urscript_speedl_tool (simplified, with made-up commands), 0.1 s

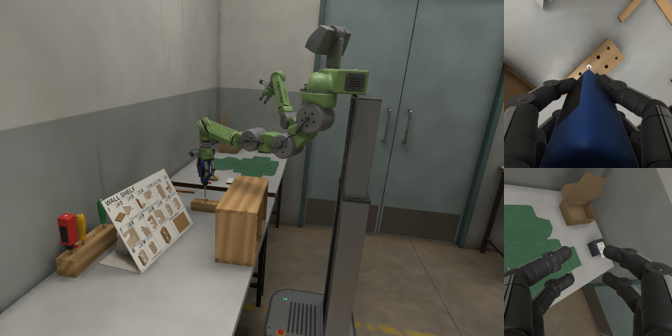R 96 218 2252, -26 57 78, 47 -62 62, 35, tips 19 -25 146, 18 26 147, -18 25 147, -18 -25 146. L -211 555 1590, 1 100 0, -57 1 82, 19, tips 24 16 144, 18 -19 145, -18 -14 144, -18 16 144. Base. Camera 755, 1 30 95, 100 -5 0

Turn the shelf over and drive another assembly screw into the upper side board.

right: speedl(in_tool([0.000, 0.000, 0.000, 0.00, 0.00, 0.00]), a=5)
right: rq_move(184)
right: set_thumb([0.000, 0.000, 0.000])
right: set_index([0.000, 0.000, 0.000])
right: set_middle([0.000, 0.000, 0.000])
right: set_ring([0.000, 0.000, 0.000])
left: speedl(in_tool([-0.001, 0.000, 0.017, 0.00, 0.00, 0.00]), a=5)
left: rq_move(247)
left: set_thumb([0.000, 0.000, 0.000])
left: set_index([0.000, 0.000, 0.000])
left: set_middle([0.000, 0.000, 0.000])
left: set_ring([0.000, 0.000, 0.000])
set_base([0.000, 0.000, 0.00])
